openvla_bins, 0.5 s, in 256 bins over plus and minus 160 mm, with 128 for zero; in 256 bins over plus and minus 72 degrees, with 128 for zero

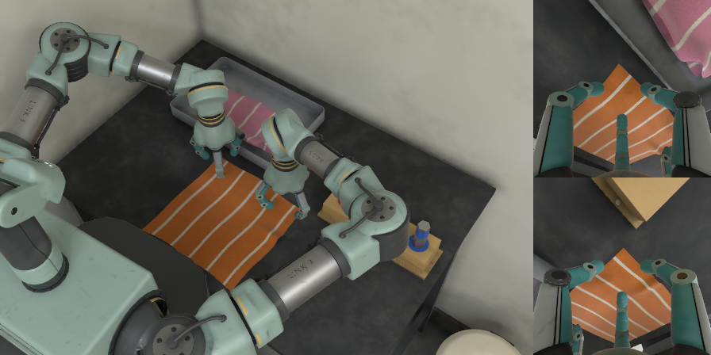R 46 54 1327, 5 58 81, -39 76 -52, 60, tips 0 -38 146, 33 19 147, -33 19 147. L -109 -42 1405, 5 58 81, 81 -51 31, 60, tips 0 38 146, 33 -19 147, -33 -19 147. Base. Camera 1153, -5 -58 -81

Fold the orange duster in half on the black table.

128 128 129 128 128 128 108 128 128 128 128 128 128 128 128 128 128 127 129 128 128 128 107 128 128 128 128 128 128 128 128 128 128 128 128
